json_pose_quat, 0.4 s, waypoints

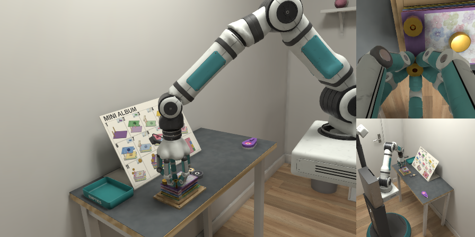R 482 364 883, 0 1 -100, -89 -45 0, 16, tips 0 -16 146, 14 -4 146, 9 13 147, -10 14 146, -16 -5 146. Base. Camera -28 1002 1339, 58 -76 -29, -81 -58 -7
{"arm": {"position": [0.482, 0.364, 0.883], "rotation": [0.003, -0.852, 0.523, 0.001], "gripper": 0.016, "thumb": [0.000, -0.016, 0.146], "index": [0.014, -0.004, 0.146], "middle": [0.009, 0.013, 0.147], "ring": [-0.010, 0.014, 0.146], "little": [-0.016, -0.005, 0.146]}, "base": [0.000, 0.000, 0.000]}

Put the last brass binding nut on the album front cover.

{"arm": {"position": [0.482, 0.364, 0.877], "gripper": 0.001, "thumb": [0.000, -0.006, 0.141], "index": [0.003, -0.001, 0.140], "middle": [0.001, 0.001, 0.139], "ring": [-0.001, 0.002, 0.139], "little": [-0.005, 0.000, 0.140]}}
